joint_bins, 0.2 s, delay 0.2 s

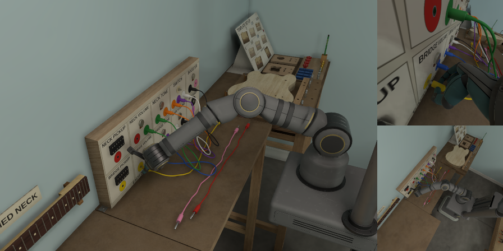R joints -10 66 34 65 99 -73 -13, 619 153 34, 52 7 -85, -2 -100 -9, 3, tips 14 27 90, 15 47 92, 5 38 53. Torso joints 588. Base. Camera 76 902 797, 38 -76 -53, -90 -43 -2

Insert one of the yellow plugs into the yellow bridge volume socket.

127 131 128 121 128 128 124 0 127 128 127 128 127 129 128 128 128 128 128 128 128
